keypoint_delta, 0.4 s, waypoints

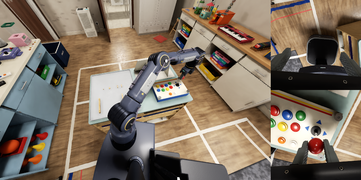R 400 588 520, 0 100 0, 79 0 61, 32. L -467 378 -148, 0 100 0, 12 0 99, 110. Base. Head -83 57. Camera 755, 0 83 55, 100 0 0

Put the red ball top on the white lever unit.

R501533499526500519475500479 L500500500500500500500500500 B501500500 E501500
